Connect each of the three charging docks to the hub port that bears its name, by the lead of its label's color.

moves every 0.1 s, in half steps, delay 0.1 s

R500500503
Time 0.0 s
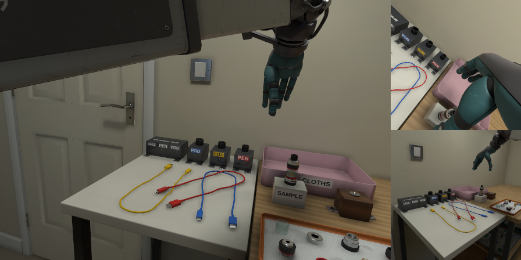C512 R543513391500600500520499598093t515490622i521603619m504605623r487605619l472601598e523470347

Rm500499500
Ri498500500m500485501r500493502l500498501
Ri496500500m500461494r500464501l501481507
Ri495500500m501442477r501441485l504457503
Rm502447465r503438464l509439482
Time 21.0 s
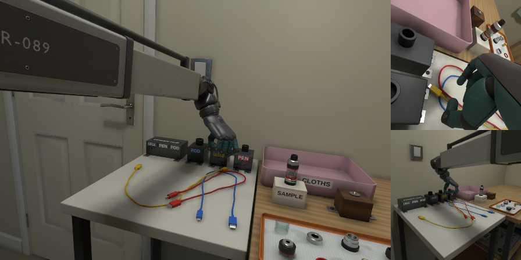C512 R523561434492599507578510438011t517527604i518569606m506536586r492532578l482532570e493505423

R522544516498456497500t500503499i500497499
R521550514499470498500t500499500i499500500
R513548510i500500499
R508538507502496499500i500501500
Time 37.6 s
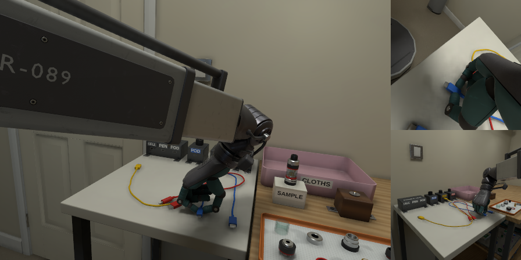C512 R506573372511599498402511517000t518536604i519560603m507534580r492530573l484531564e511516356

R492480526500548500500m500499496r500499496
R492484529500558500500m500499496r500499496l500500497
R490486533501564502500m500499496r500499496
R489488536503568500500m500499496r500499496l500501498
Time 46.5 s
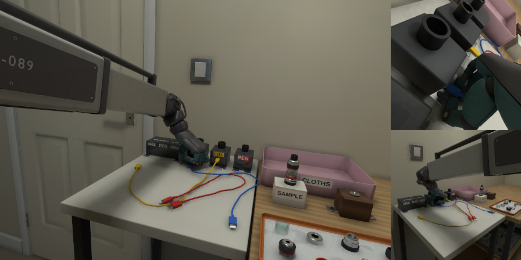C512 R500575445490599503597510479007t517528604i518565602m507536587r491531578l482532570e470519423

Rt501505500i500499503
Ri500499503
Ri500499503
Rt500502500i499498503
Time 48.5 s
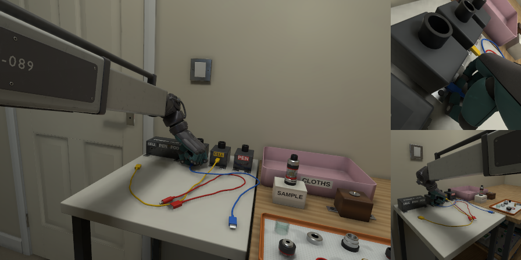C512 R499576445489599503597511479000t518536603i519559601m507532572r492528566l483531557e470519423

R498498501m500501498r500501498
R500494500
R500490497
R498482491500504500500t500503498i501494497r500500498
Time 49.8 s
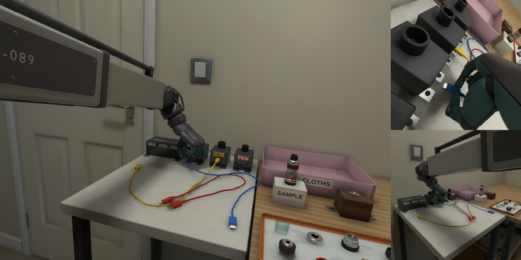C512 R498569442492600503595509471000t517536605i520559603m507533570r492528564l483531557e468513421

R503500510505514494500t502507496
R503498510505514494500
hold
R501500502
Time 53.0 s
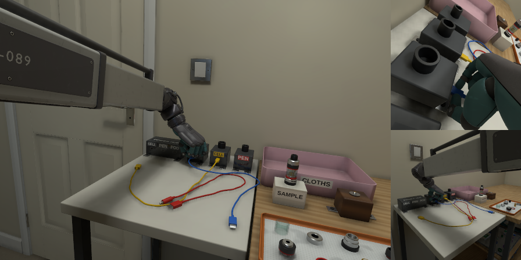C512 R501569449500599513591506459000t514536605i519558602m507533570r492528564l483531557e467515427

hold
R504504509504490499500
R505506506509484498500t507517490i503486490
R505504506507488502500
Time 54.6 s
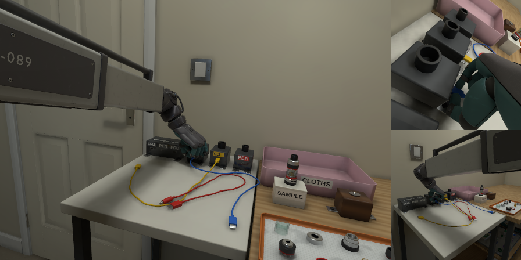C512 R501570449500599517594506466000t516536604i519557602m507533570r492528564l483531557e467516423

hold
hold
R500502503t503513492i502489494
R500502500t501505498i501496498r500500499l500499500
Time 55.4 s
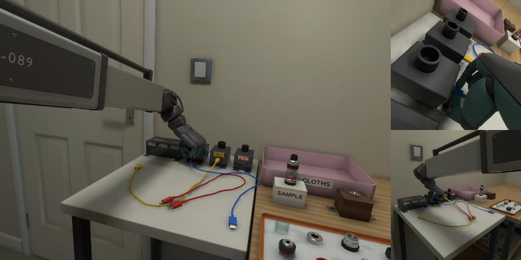C512 R501570450500599517594506466000t515535605i519560603m507533570r492528565l483532557e467515423

R499490496t500496501i500502500
R497480490t500493500i499507501m500500504r500500503l500500502
R497466472t501490501i498510502m500501507r500499505l500500506
R501458454500496500500t502494500i499507501m500500509r499501509l500500510
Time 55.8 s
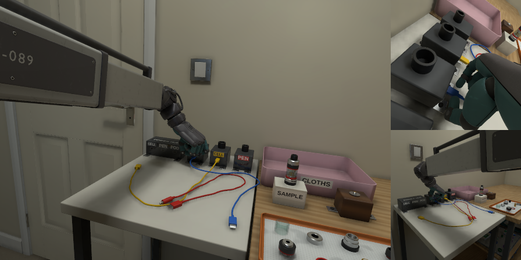C512 R501567448500599517594506466003t516530605i518564604m507532571r492528566l483532557e467514422

R507460437498482501500t501498499i499503501m500502509r499501506l500500506
R514464426498464501500m499503509r499501504l500501508
R519472423497448502500t500501499m499503508r500501503l500500505
R518480428496436501500m500501503r500501503
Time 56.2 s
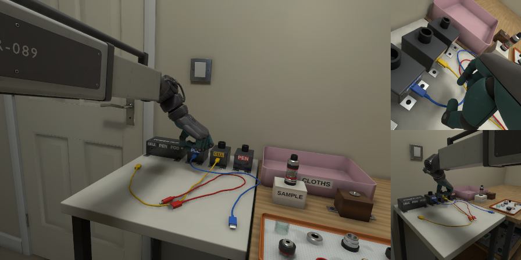C512 R502558434496599516599506485011t517526604i517569605m506535583r491529574l482532566e468506406

R520484434497432500500m500501503r500501502l500501504
R521488439497430500500r500501501
R521490441497430500500r500501501l500501502
R521492441497430500500
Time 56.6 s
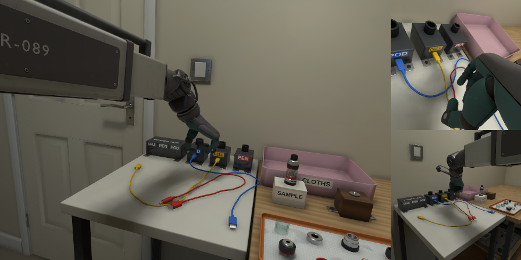C512 R506555419490599509594507535011t517526604i517569605m506536586r492531578l482532570e475502382

R520494444497430500500
R520496447496430498500
R520498447498430497500
R518498448499430498500
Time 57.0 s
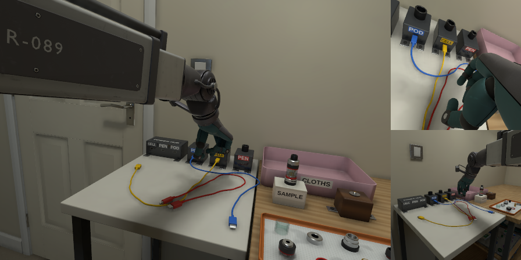C512 R511554407488599501565507576011t517526604i517569605m506536587r492531578l482532570e486500364

R520500450499430498500
R518500451499428498500
R518502451498428497500
R518502454498430497500
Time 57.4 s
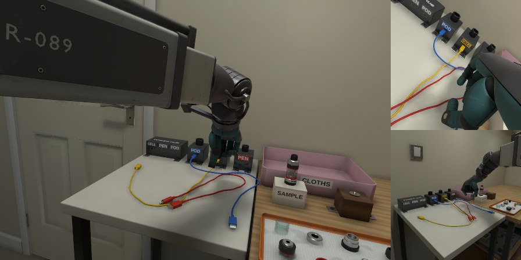C512 R515554396491600495518506598011t517526604i517569605m506536587r492531578l482532570e499500353

R516502455499430498500
R516504455499428498500
R517506457499428498500
R516506458499430498500
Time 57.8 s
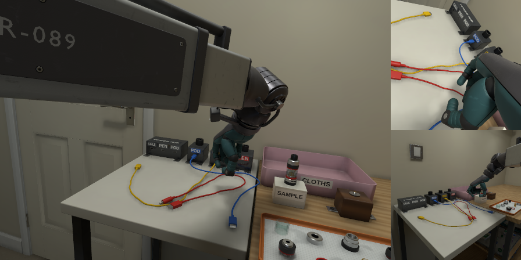C512 R519554385498600493467506594011t517526604i517569605m506536587r492531578l482532570e512500348

R514508459499430498500
R515508461499430498500
R515510464499428498500
R513512468499430498500
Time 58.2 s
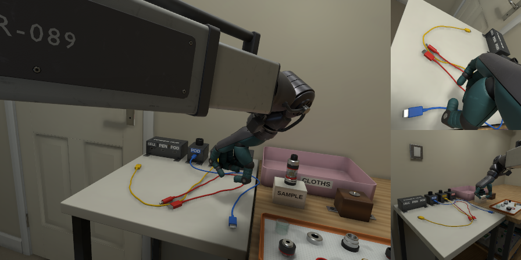C512 R522556377504600494425506566011t517526604i517569605m506536587r492531578l482532570e523501348

R509512473500434500500
R509512478500442500500
R505512486499452498500
R502512493497464500500
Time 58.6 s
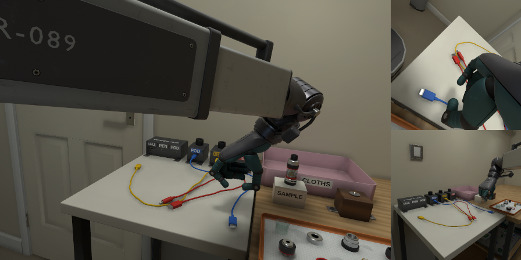C512 R524558371506600499404506526011t517526604i517569605m506536587r492531578l482532570e529503352

R502508499497480500500
hold
hold
R497526492500502500500
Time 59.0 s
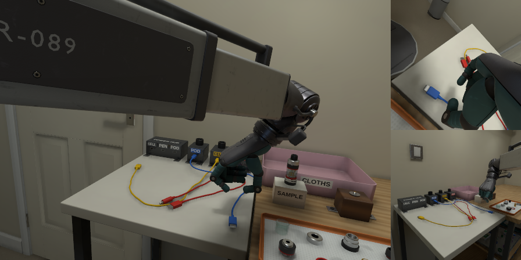C512 R525559370507600499401507514011t517526604i517569605m506536587r492531578l482532570e530505356

R496552485
R496566485
R497566490
R499552496
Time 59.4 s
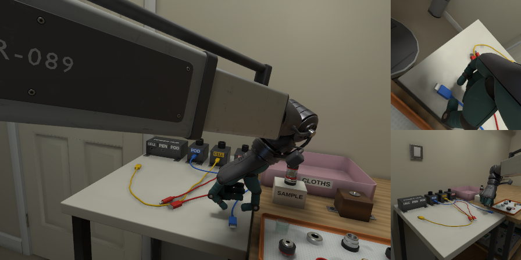C512 R524570368507600499401507514011t517526604i517569605m506536587r492531578l482532570e529512353

R502534499
R500518500
hold
Ri499503504
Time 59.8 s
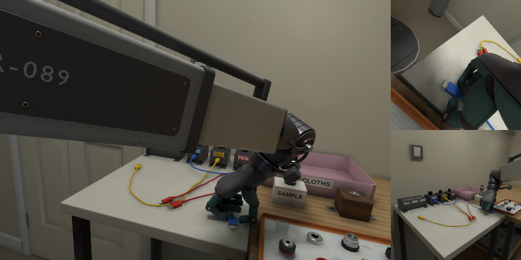C512 R523575367506600499401506515010t517526604i518567602m506536587r492531578l482532570e529518353

hold
Rt500502500i499503504
Rt501505500i500499503
hold
Rt501504500
Rt500503500i500498503
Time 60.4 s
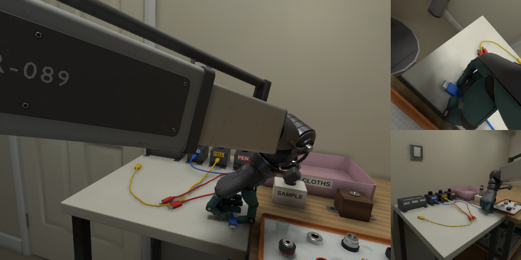C512 R523575367506600499401506515005t518531604i518565602m506536587r492531578l482532570e529519353

hold
Rt500502500i500498503
Ri499502503
Rt500500499i499501502m500500499r500500499
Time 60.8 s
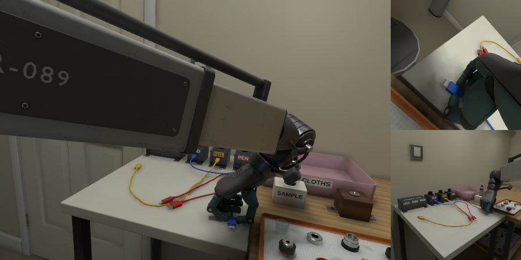C512 R523576367506600499401506515002t518533604i519562602m506536587r492531578l482532570e529519353

Rt500502498i500498501m500499496r500499496l501499497
Rt500504497i500497500m500498496l501499496
Rm500498496r500499496l502499496
Rt500505499i500496501m500498496r500499496l502499496
Rm500498496r500499496l501500496
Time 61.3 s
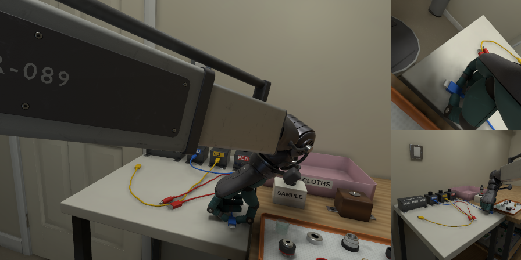C512 R523576367506600499401507515000t518534603i519562601m506534583r492530575l483531567e529519353

R504506502m500499496r500499496l501499496
R504498502t501504498m500499496r500499496l501499496
R502488503500502500500m500499496r500499496l501500496
R496478508500506500500i501496499m500499496r500499496
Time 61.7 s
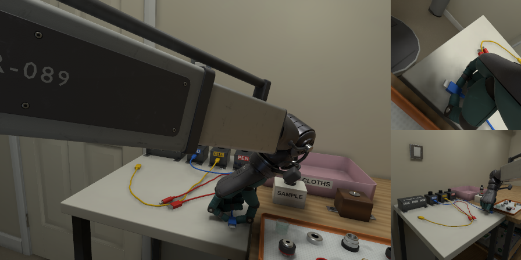C512 R524575367507600499401507515000t517534604i519562603m507533578r492529571l484530562e529518353

R488470514500512500500m500499496r500499496
R480472523500530500500i501495497m500500496r500499496l500500498
R476478531500548500500
R469484536500558500500
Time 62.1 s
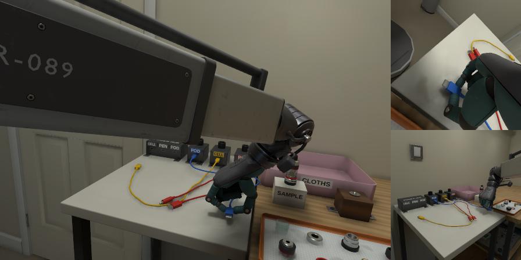C512 R521570370506600498404507526000t518534604i519562604m507532573r492528567l484531558e526514352

R466488538500564500500m500501498r500501498
R463490541500568500500
R463490543502568499500
R463492543503568500500t500504498r500501497
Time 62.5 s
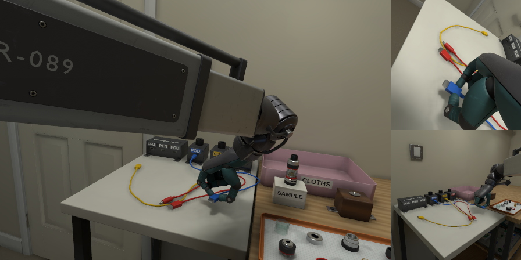C512 R514567377505600495425507566000t518534604i519562603m507533571r492528565l484531557e516511349

R463494543503568500500
R463496543502568499500
R462498546502566499500
R462498546502568499500
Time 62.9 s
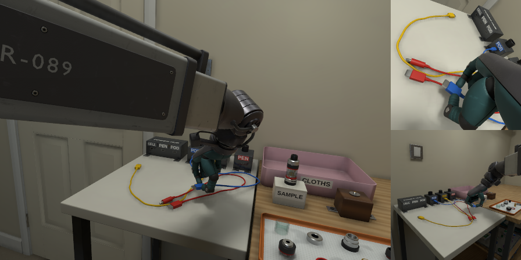C512 R506565386502600494467507594000t518534604i519562603m507533570r492529564l483531556e501509347

R462498546502568499500
R462498546502568499500
R464500548502568499500
R464500548500568497500
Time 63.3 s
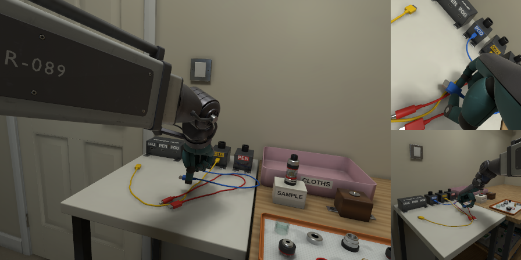C512 R498565396498600494516506599000t518534604i519562603m507533570r492529564l483531556e484508351

R464500545500566497500
R464500545502566496500
R465502547502568499500
R466502548502568499500
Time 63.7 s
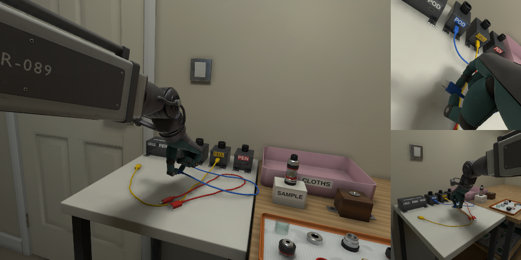C512 R490565405497600495561505579000t518534604i519562603m507533570r492529564l483531556e467509361

R468502547500568497500
R468504547500568497500
R468504547502568499500
R469506549500568500500
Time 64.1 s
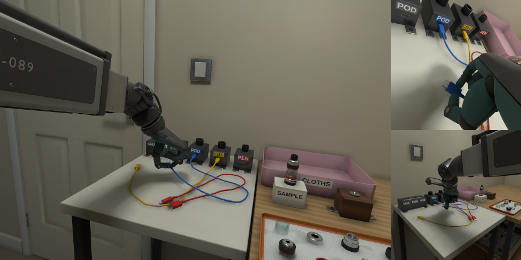C512 R482566415496600498592504540000t518534604i519562603m507533570r492529564l483531556e454510378

R472506549500568500500
R477508545500562500500
R483508541500554500500
R491508537500540500500
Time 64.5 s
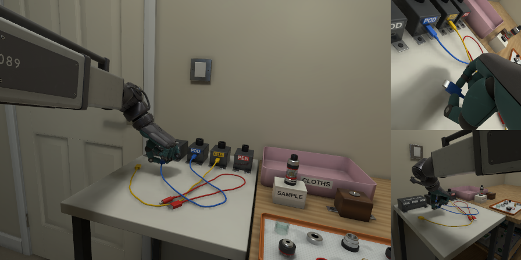C512 R476567425496600501600504492000t518534604i519562603m507533570r492529564l483531556e446511399

R496508531498526501500
R499506518498512501500
Ri501494497
hold
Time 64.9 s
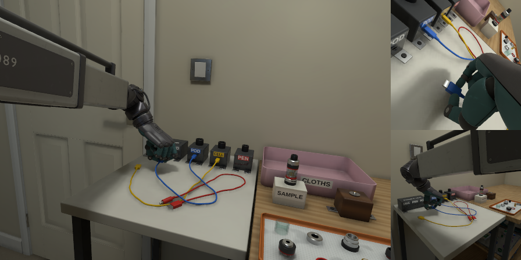C512 R474568431497600501596503471000t518534604i519562603m507533570r492529564l483531556e445513411

hold
hold
hold
R511502527502500506500t500507497i502492495r499500499l500500501
R518504554504500509500t500510496i502489494
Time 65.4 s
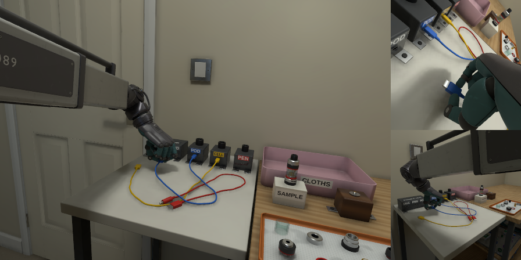C512 R474568431496600501596504471000t518534604i519561603m507533570r492529564l483531556e445513411

R522504569504500509500t501510495
R522504569502500506500t501512495i502488494
R518502557t502512494
R513502540
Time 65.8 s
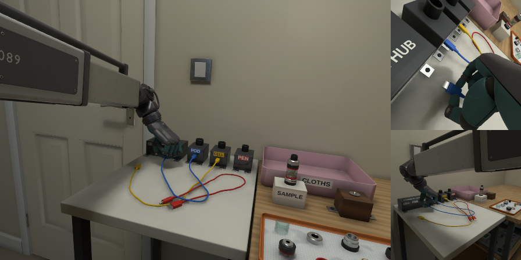C512 R478569444491600503595510471000t517534605i519560603m507533570r492529564l483530556e451513423

R507500520
hold
hold
hold
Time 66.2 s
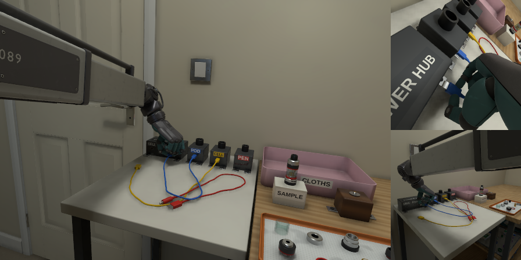C512 R480569450490599503595510471000t517534605i519560603m507533570r492529564l483530556e453513428

R504502505503504498500
R507502510504510495500
R507500510
R504500509
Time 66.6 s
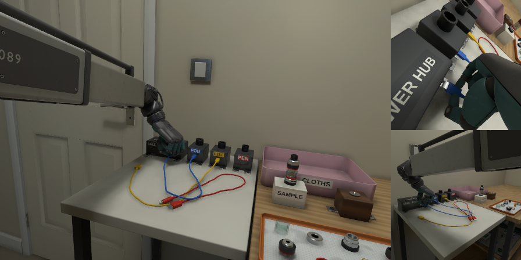C512 R480569450492600505594509468000t517534605i519560603m507533570r492529564l483530556e453514429

R504500509500502500500
R503500508502504499500
R502500506
R502500506500502497500
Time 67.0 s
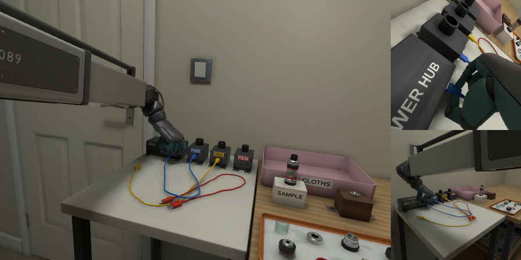C512 R481569452493600505594508466000t517534605i519560603m507533570r492529564l483530556e453514431

R502502509500504497500
R502502509
hold
hold
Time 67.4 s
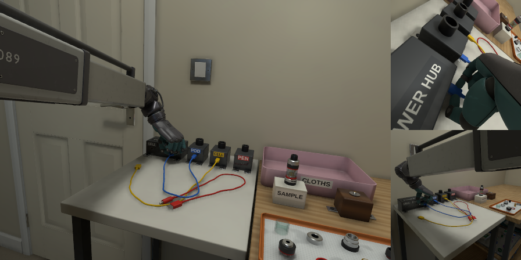C512 R481569453495600506593507464000t516534605i519560603m507533570r492529564l483530556e452514432

R505500506502498503500
R505500506502498506500t504518490i503484489
R503502508502498506500t505520488i504483487
R503502510502500506500t505521487i504482486
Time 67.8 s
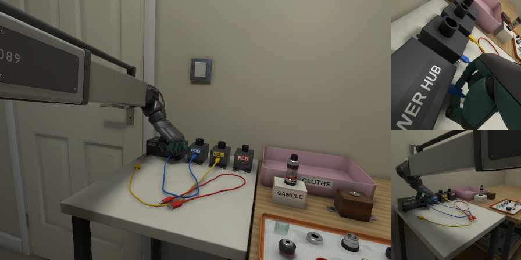C512 R481569453493600507593509464000t516534605i519560603m507533570r492529564l483530556e453514432

R504502512503502508500
R502502513503502508500i504482487
R502502513500500500500
R502504513497500490500
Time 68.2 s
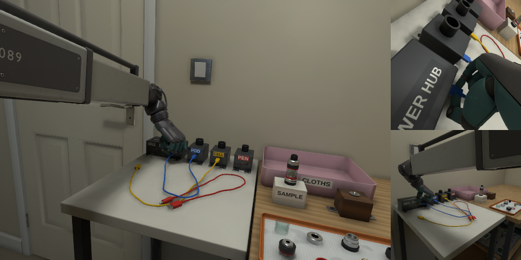C512 R481569454489599510592514463000t515534605i519560603m507533570r492529564l483530556e456513432

R502504513495500484500
R502502513495500486500t507521487
R502502513498500494500
R504502515501500504500t506521486i504482488
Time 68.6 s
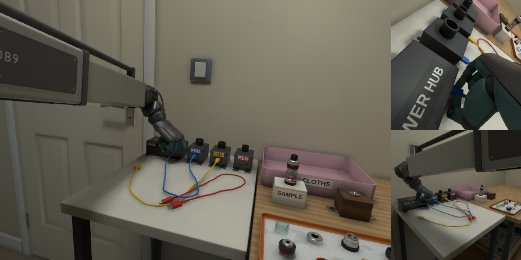C512 R482569454497600507593505463000t514535604i519560603m507533570r492529564l483530556e452515434

R505502516502500509500
hold
R501502512500498503500
hold
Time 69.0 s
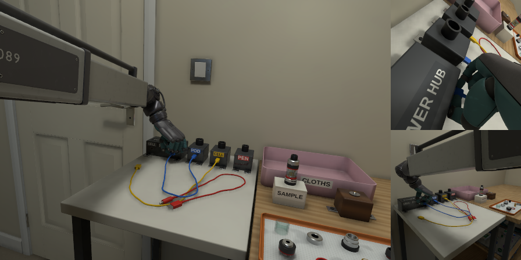C512 R482569455494599508592508462000t514535604i519560603m507533570r492529564l483530556e454514434

hold
R501502504t505516490i503486491
R500502500t502506497i501495497
R500502500t499500500i500501500r500499500l501500500
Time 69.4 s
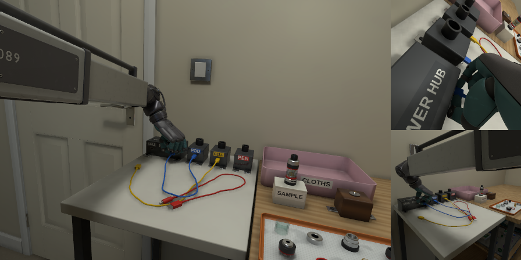C512 R482569455494599509592509463000t514535605i519560603m507533570r492529564l483530556e454514434

Rt499499500r500499500l501500500
Rr500500499l499500500
R499498498t500498500i499500500r500501500l499500500
R498490494t500496501i499502500
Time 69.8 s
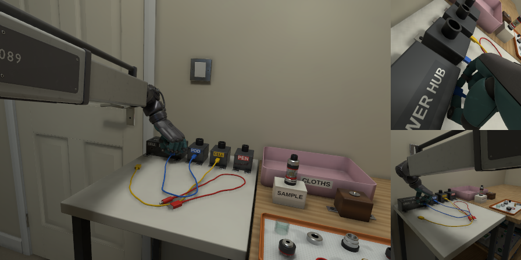C512 R482569455494599508592509463000t513534605i519563604m507533570r492528565l483530556e453514433

R499480488t501492500i499506501m500500504r500500503l501500502
R498468474t503492501i499508501m500501506r500501507l501501509
R499460458500498500500t503496500i499505501m500502511r500501506l500501507
R501458439500484500500t503499499l500501510
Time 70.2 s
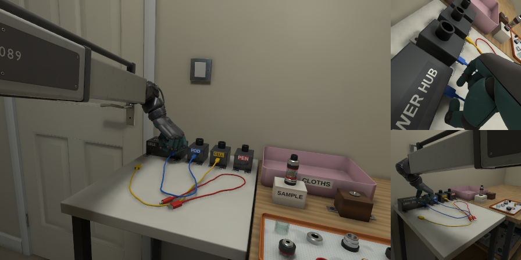C512 R481565452494599508593509463009t514527605i518568605m507533573r492529567l483530559e453510430

R506462425500468500500m500502508r499501503
R511470422498452501500m500501503r499501503l500501504
R515476424497440500500m500501503r499501503l500501502
R516484428497434500500m500501503r500501503l500501502
